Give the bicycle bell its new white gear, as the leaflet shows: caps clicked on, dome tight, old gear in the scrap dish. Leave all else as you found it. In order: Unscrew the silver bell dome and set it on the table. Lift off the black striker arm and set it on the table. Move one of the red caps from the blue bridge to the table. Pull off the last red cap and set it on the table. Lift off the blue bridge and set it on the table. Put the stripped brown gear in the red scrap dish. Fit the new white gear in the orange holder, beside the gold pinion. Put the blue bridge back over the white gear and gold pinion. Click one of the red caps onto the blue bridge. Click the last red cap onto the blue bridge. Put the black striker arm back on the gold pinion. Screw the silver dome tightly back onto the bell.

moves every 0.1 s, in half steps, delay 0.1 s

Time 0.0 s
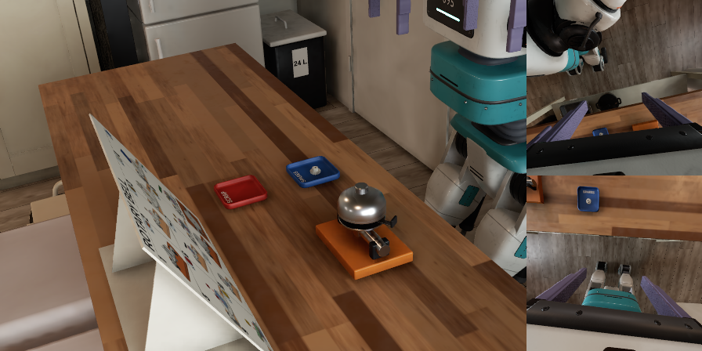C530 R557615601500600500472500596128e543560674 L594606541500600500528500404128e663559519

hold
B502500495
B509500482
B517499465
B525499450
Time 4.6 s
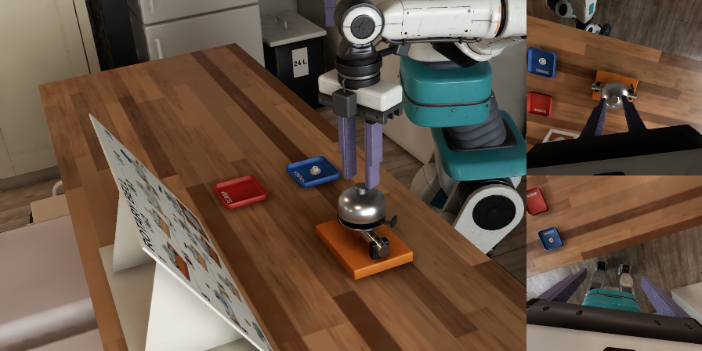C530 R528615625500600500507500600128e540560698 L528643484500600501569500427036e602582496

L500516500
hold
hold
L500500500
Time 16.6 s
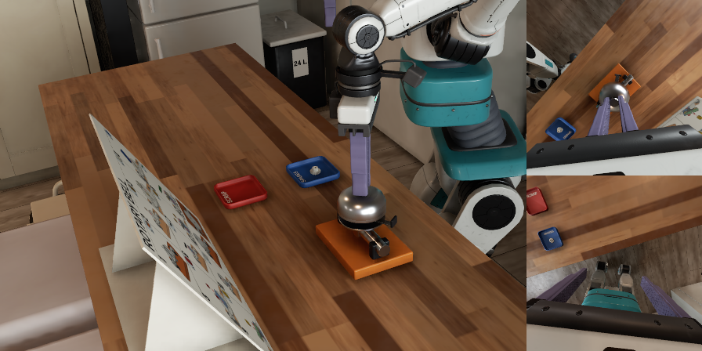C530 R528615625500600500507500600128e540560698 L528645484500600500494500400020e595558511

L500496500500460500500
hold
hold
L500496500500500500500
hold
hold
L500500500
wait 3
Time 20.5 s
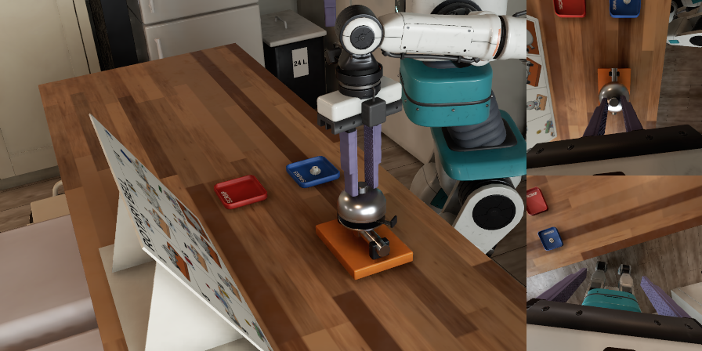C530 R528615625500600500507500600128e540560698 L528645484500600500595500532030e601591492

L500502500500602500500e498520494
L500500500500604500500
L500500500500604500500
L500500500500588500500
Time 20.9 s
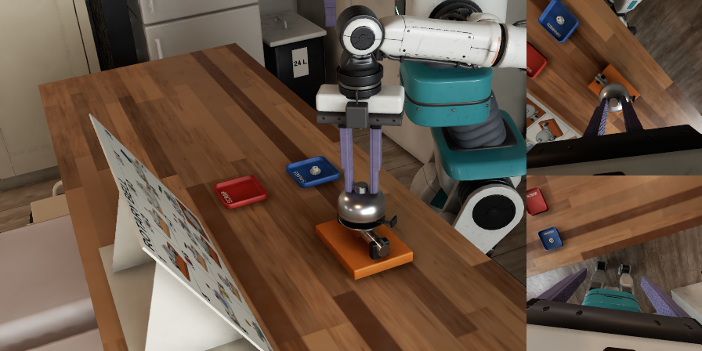C530 R528615625500600500507500600128e540560698 L528645484500600501590500456030e601595491

L500500500499548498500e501494502
hold
hold
L500500500500498500470
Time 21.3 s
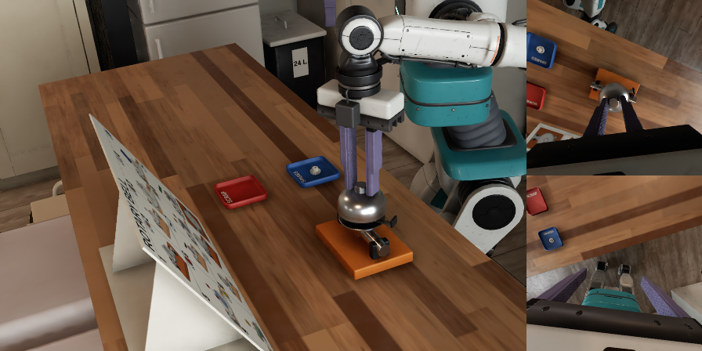C530 R528615625500600500507500600128e540560698 L528645484500600500579500438030e601594491

hold
hold
hold
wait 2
L502500499500484500500
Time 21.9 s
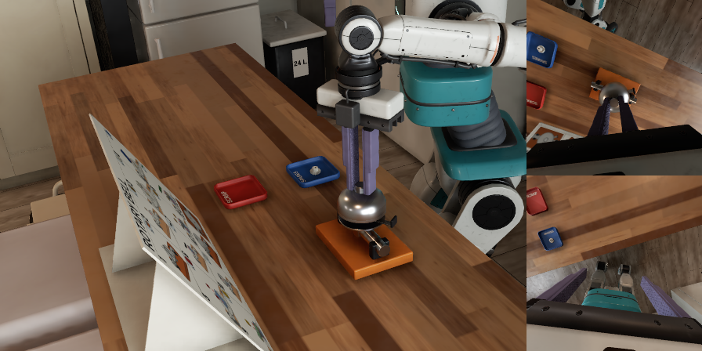C530 R528615625500600500507500600128e540560698 L528645484500600500579500438020e601594491

L502500499500444500500
L502500499500410500500
L502500499500398500500
L502500499500396500500e502490503
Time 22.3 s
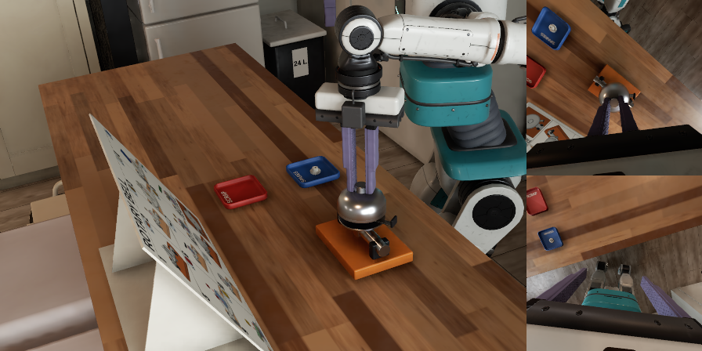C530 R528615625500600500507500600128e540560698 L528645484500600500598500481020e601591492

L502500499500396500500
L502500499500394500500
L502498499500394500500
L502498499500396500500
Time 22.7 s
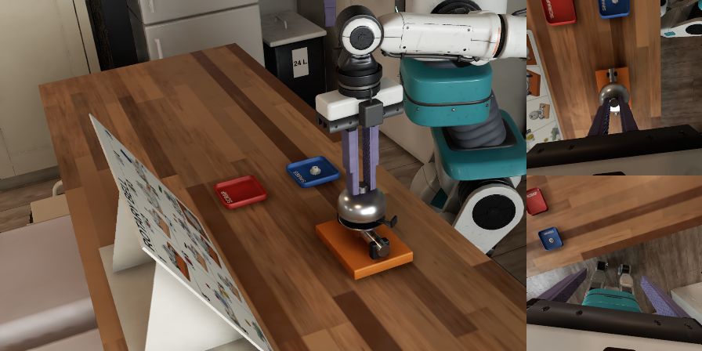C530 R528615625500600500507500600128e540560698 L528645484500600500583500556020e602588493

L502498499500396500500
L502498499500394500500
L502498499500394500500
L502498499500396500500
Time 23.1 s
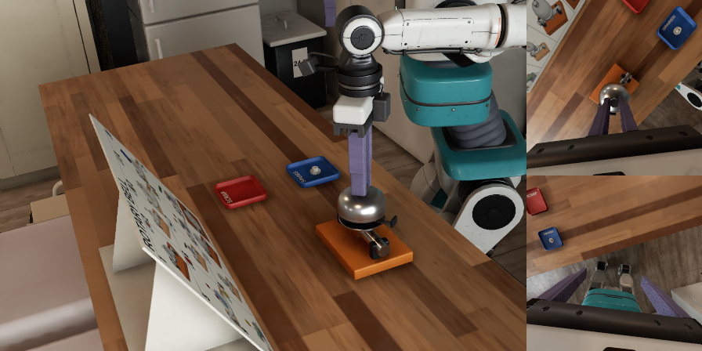C530 R528615625500600500507500600128e540560698 L528645484500600500518500598020e602583495

L503498500500396500500
L503498500500396500500e500478510
L503498500500396500500
L503498500500396500500
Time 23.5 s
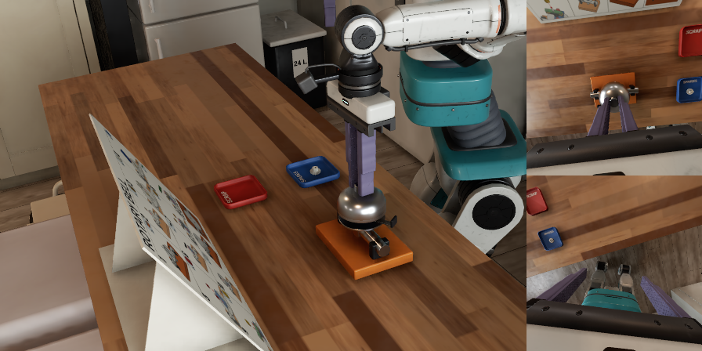C530 R528615625500600500507500600128e540560698 L528645484500600500443500582020e602578497

L503498500500396500500
L503498500500396500500
L503498500502396499500
L503496500502396499500
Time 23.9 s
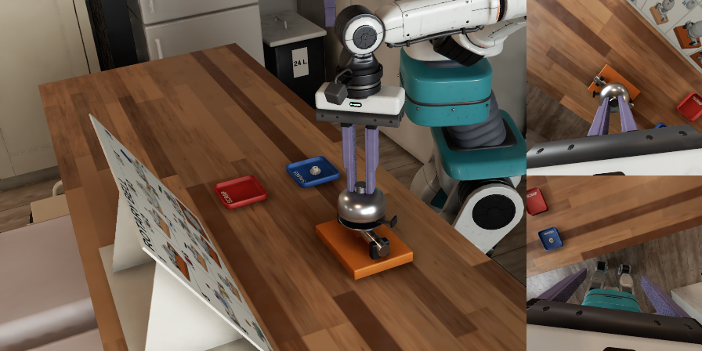C530 R528615625500600500507500600128e540560698 L528645484500600500402500518020e601571501

L501496502500394500500
L501496502500394500500
L501496502500396500500e487470522
L500496500500398500500e492484513
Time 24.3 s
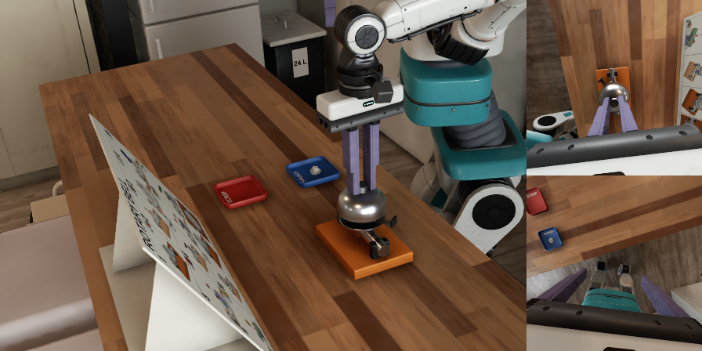C530 R528615625500600500507500600128e540560698 L528645484500600500418500442020e598563507

L500496500500396500500
L500496500500396500500e484470525
L500496500500396500500
L500496500500412500500
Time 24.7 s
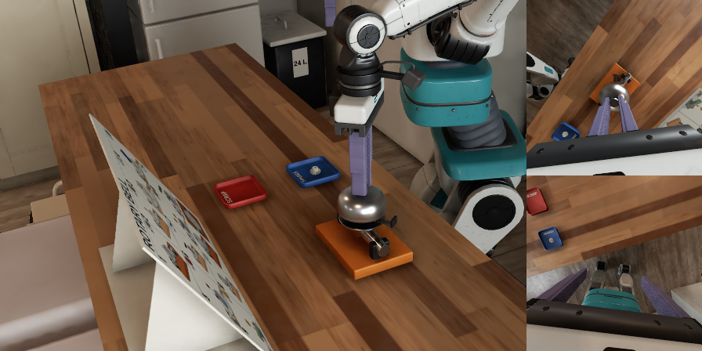C530 R528615625500600500507500600128e540560698 L528645484500600500483500401020e595557512

L500496500500452500500
hold
hold
hold
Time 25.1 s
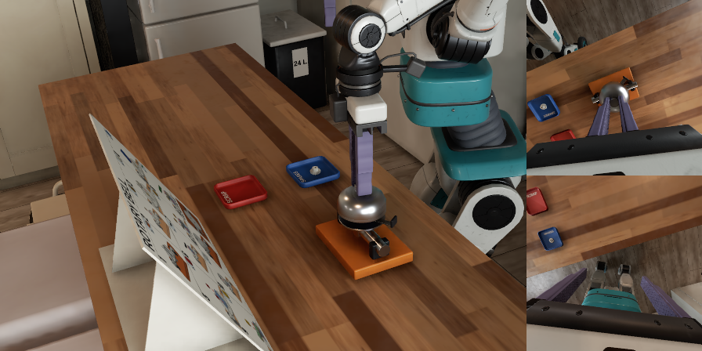C530 R528615625500600500507500600128e540560698 L528645484500600500514500401020e594555514

hold
L500496500500500500510
hold
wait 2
L503502500502518499500
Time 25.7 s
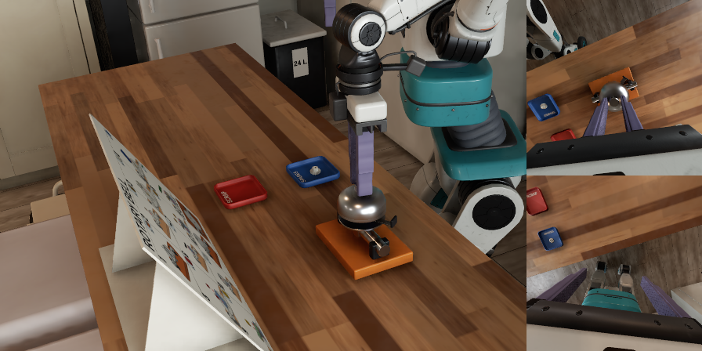C530 R528615625500600500507500600128e540560698 L528644484499600500514500401030e594555514

L502502499502558499500
L500502500500590500500
L500500500500602500500
L501500502500602500500
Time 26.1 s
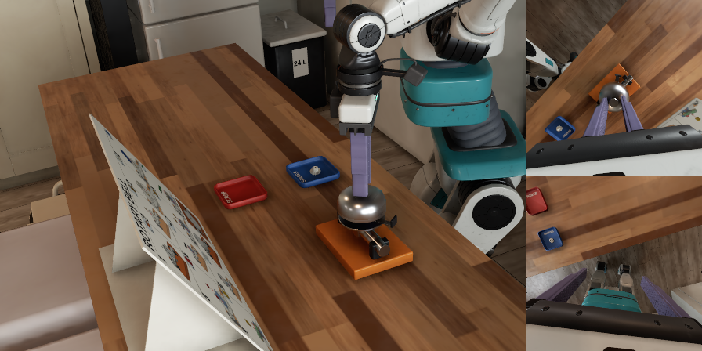C530 R528615625500600500507500600128e540560698 L528644484500600500466500406030e596559510

L500502500500602500500e517540470
L500502500500604500500
L500500500500604500500
L500500500498604501500
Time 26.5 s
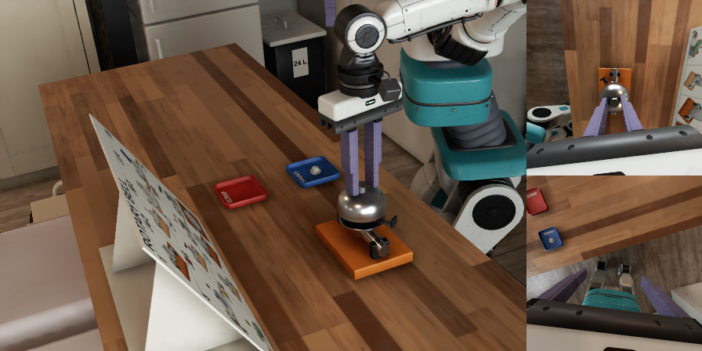C530 R528615625500600500507500600128e540560698 L528644484500600501406500466030e600569502

L498502501498604501500
L500502500499602498500
L500500500499602498500
L500500500500604500500
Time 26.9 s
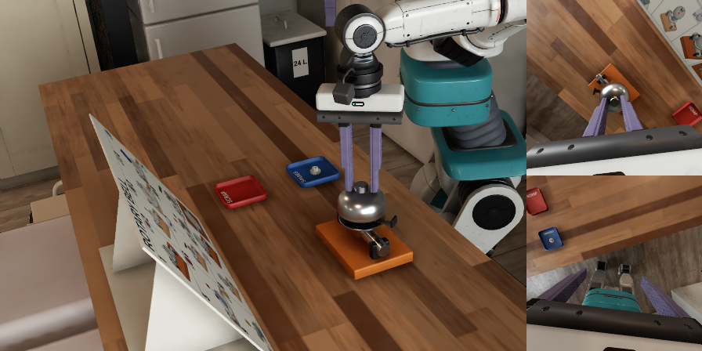C530 R528615625500600500507500600128e540560698 L528644484500600500409500543030e602576498

L500500500500604500500
L500500500500602500500
L500500500500602500500
L500502500500604500500
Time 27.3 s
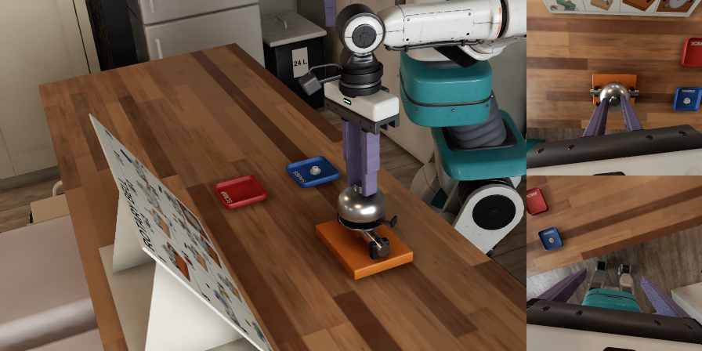C530 R528615625500600500507500600128e540560698 L528644484500600500466500594030e602582496

L500502500500604500500
L500500500500604500500
L500500500500604500500
L500500500499602498500
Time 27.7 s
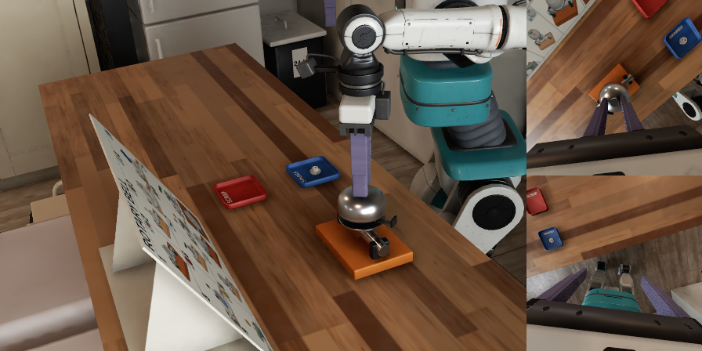C530 R528615625500600500507500600128e540560698 L528645484499600500543500590030e602587494

L500500500499602498500e496524491
L500500500500604500500
L500502500500604500500
L500500500500604500500
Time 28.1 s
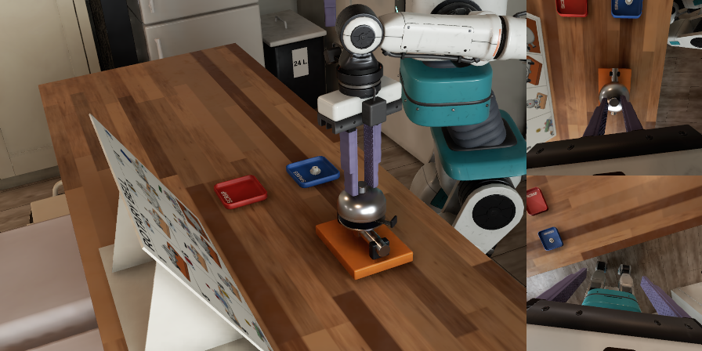C530 R528615625500600500507500600128e540560698 L528645484500600500594500534030e601591492

L500500500500604500500
L500500500500602500500
L501502502499602498500
L500500500499588498500
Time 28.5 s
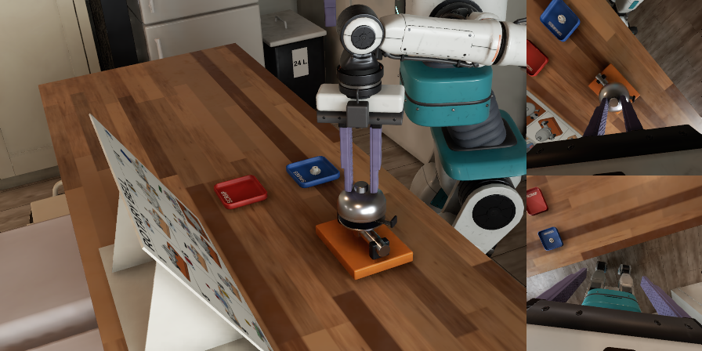C530 R528615625500600500507500600128e540560698 L528645484500600500591500458030e601594491

L500500500500548500500
hold
hold
L500500500500500500470
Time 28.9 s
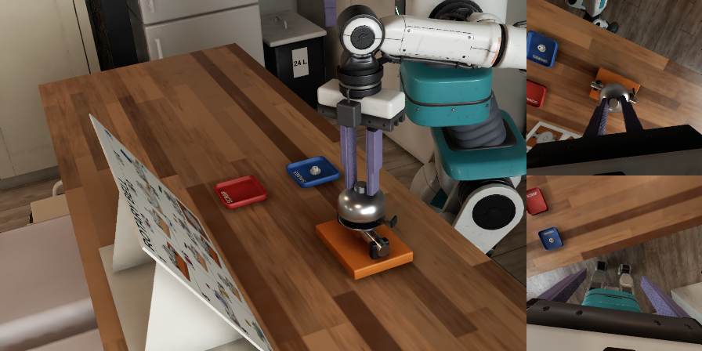C530 R528615625500600500507500600128e540560698 L528645484500600500580500439030e601594491

hold
hold
hold
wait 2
L502500499500484500500
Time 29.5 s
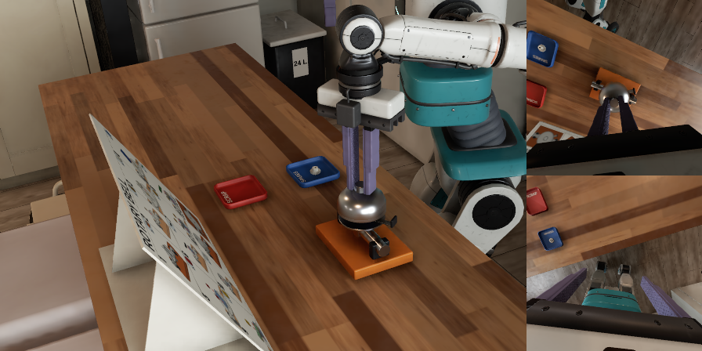C530 R528615625500600500507500600128e540560698 L528645484500600500580500439020e601594491

L502500499500442500500
L502500499500408500500
L502500499500398500500
L502498499500396500500
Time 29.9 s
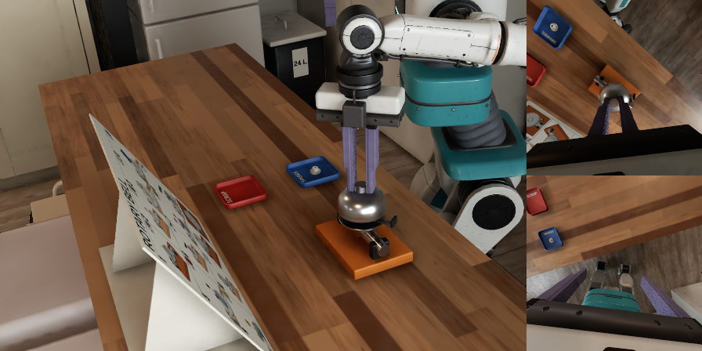C530 R528615625500600500507500600128e540560698 L528645484500600500598500483020e601592492

L502498499500394500500
L502498499500394500500
L502498499500394500500
L502498499500394500500
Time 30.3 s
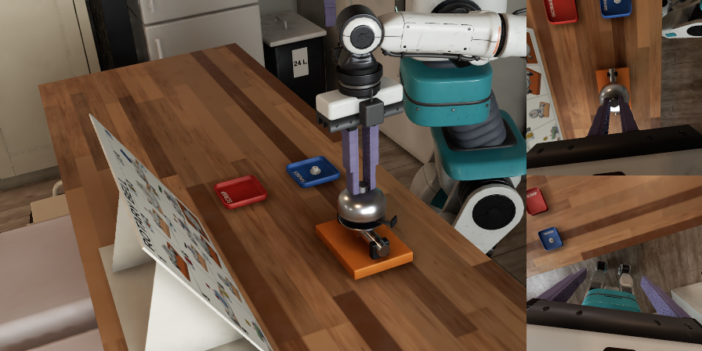C530 R528615625500600500507500600128e540560698 L528645484500600500582500558020e602588493

L502498499500394500500
L502498499500394500500
L502498499500396500500
L503498500500396500500
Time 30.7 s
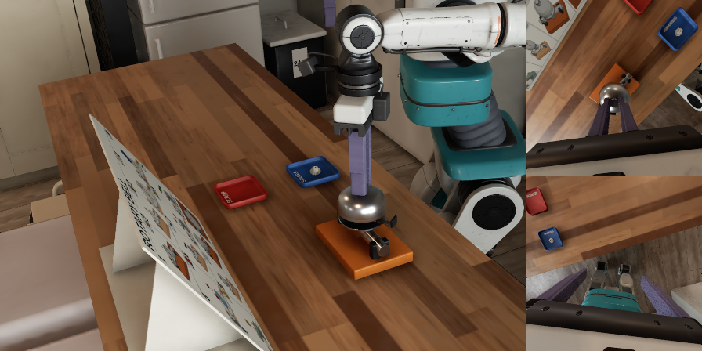C530 R528615625500600500507500600128e540560698 L528645484500600500517500599020e602583495

L503498500500394500500
L503498500500394500500
L503498500500394500500
L503496500500394500500
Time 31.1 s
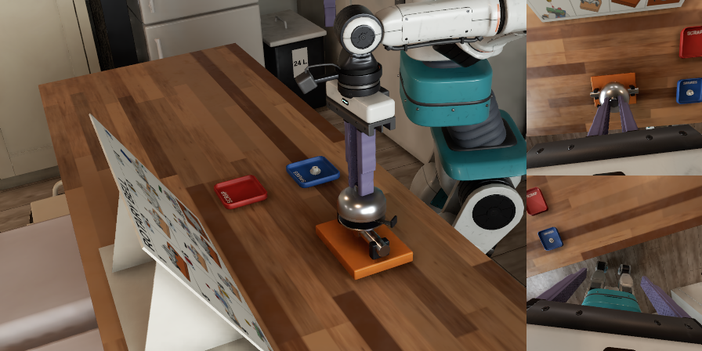C530 R528615625500600500507500600128e540560698 L528645484500600500442500581020e601576498

L503496500500396500500
L503496500500396500500
L503496500500394500500
L501496502500394500500e493468520
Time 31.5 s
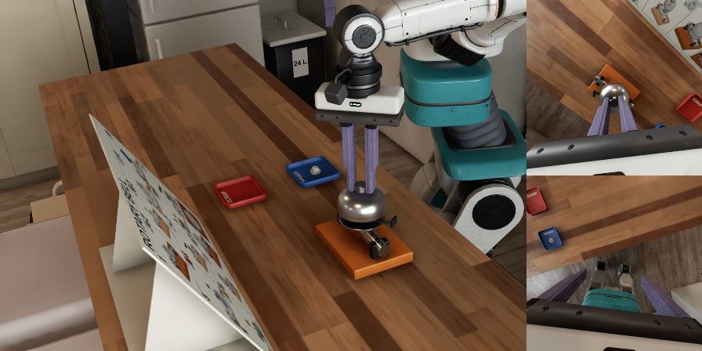C530 R528615625500600500507500600128e540560698 L528645484500600500401500517020e600569502

L501496502500394500500
L501496502500394500500
L501496502500396500500e494480515
L501496502500396500500
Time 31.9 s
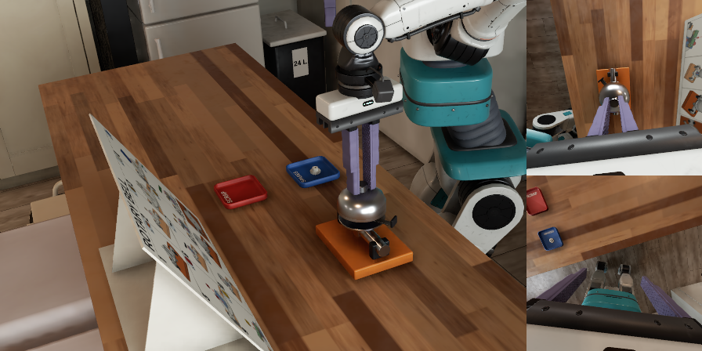C530 R528615625500600500507500600128e540560698 L528645484500600500420500441020e598563506

L500496500500396500500e496490508
L500496500500396500500e496490508
L500496500500396500500
L500496500500412500500
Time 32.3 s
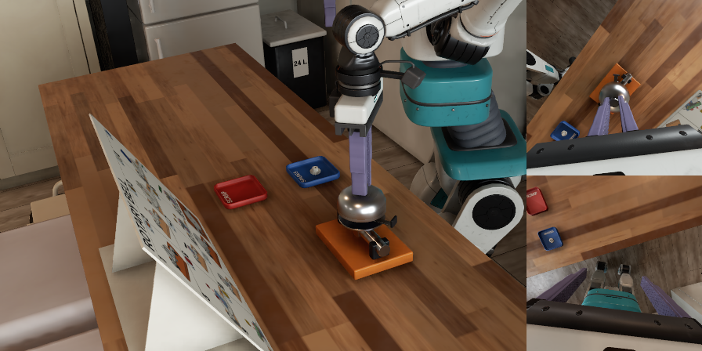C530 R528615625500600500507500600128e540560698 L528645484500600500485500401020e596559510

L500496500500454500500
hold
L500496500500498500500
hold
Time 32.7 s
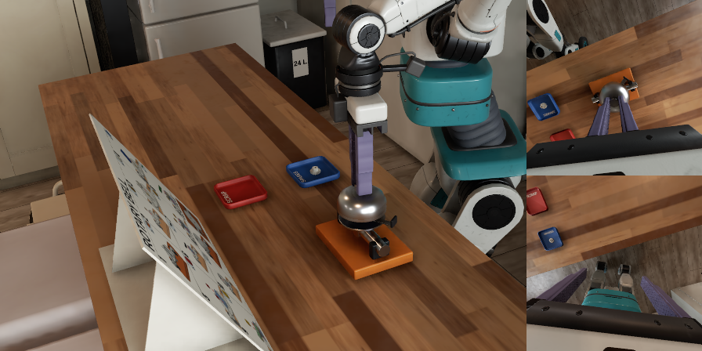C530 R528615625500600500507500600128e540560698 L528645484500600500516500401020e595557512

hold
L500496500500500500510
hold
hold
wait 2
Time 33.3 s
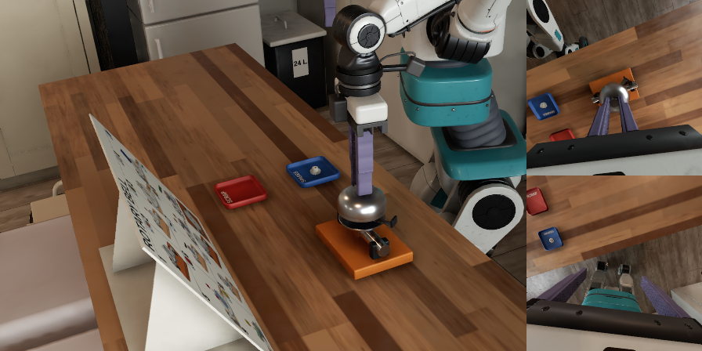C530 R528615625500600500507500600128e540560698 L528644484500600500516500401030e595557512

hold
L500502500500518500500
L500502500500558500500
L501500502500590500500
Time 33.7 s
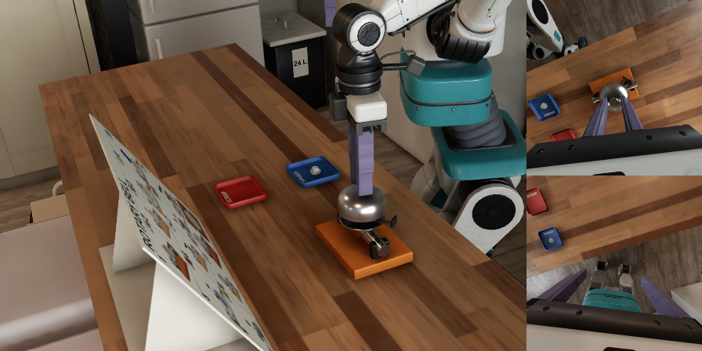C530 R528615625500600500507500600128e540560698 L528644484500600500505500400030e596559510

L500500500500602500500e520540467
L500500500500602500500
L500502500500602500500
L500500500500604500500
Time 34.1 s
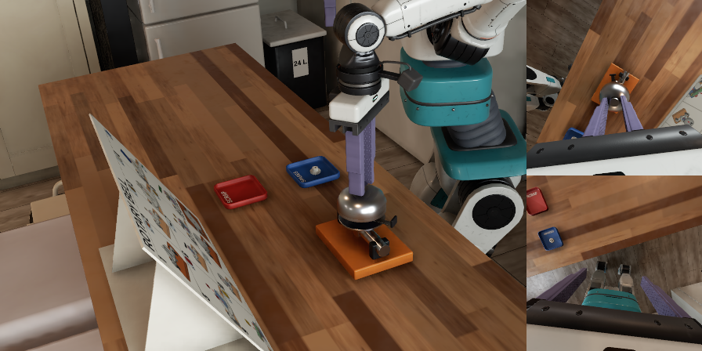C530 R528615625500600500507500600128e540560698 L528644484500600500435500424030e600567504

L500500500500604500500
L500502500500602500500
L500502500500604500500
L500500500498604501500
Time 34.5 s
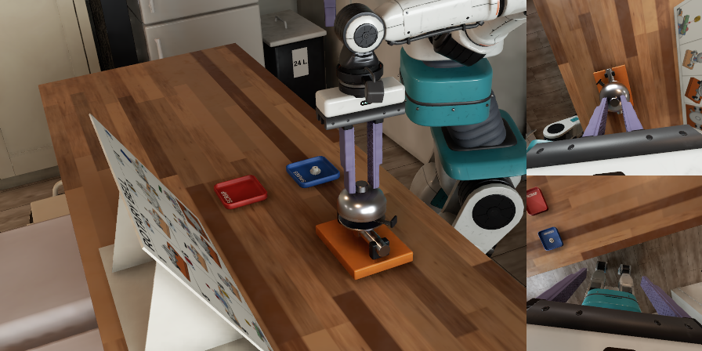C530 R528615625500600500507500600128e540560698 L528644484500600501400500493030e601574499

L500500500498602501500
L500502500499602498500e501534484
L500500500499604498500
L500500500500604500500
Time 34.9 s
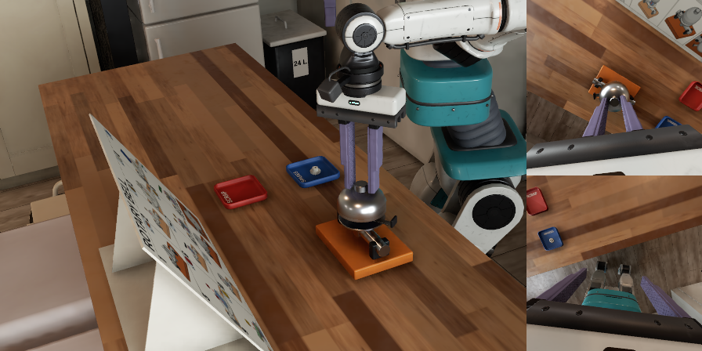C530 R528615625500600500507500600128e540561698 L528644484500600500424500565030e602581496

L500500500500604500500
L500502500500604500500
L500502500500602500500
L500500500500602500500
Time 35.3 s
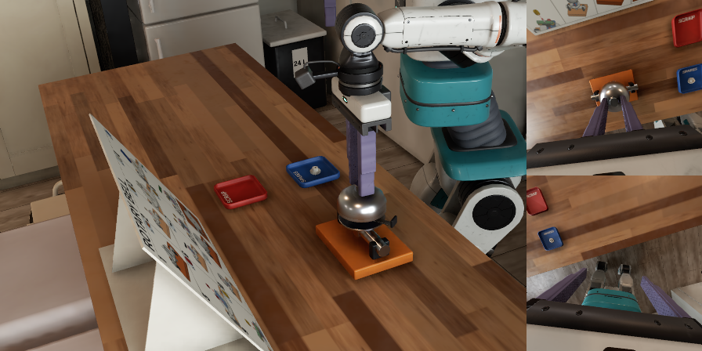C530 R528615625500600500507500600128e540560698 L528644484500600500493500600030e602586494

L500500500500604500500
L500500500500604500500
L500500500499604498500
L500500500499604498500
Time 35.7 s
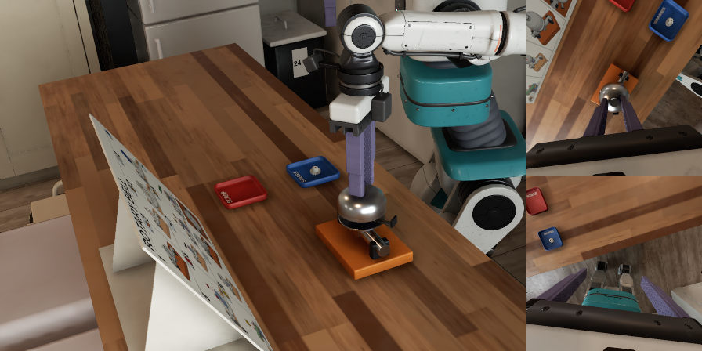C530 R528615625500600500507500600128e540560698 L528644484500600500565500576030e601590493

L500500500500604500500
L502502499500586500500
L500502500500546500500
hold
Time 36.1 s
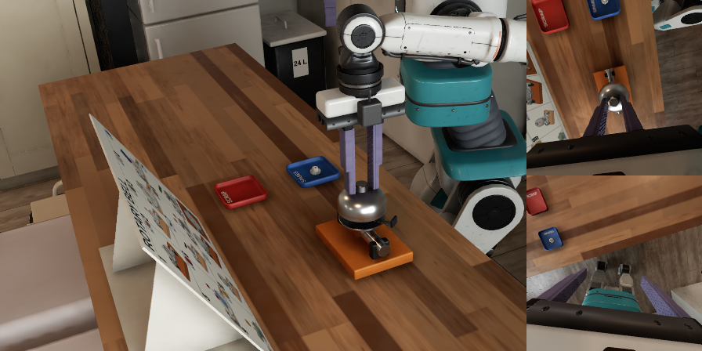C530 R528615625500600500507500600128e540560698 L528645484500600500598500518030e601592492

hold
L500498500500500500470
hold
hold
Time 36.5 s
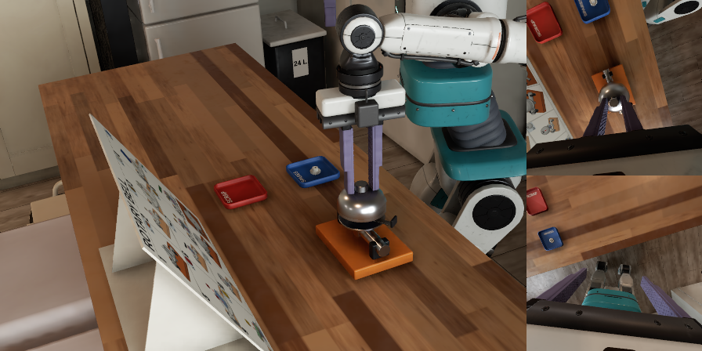C530 R528615625500600500507500600128e540560698 L528644484500600500599500515030e601592492

hold
hold
hold
L502500499500484500500
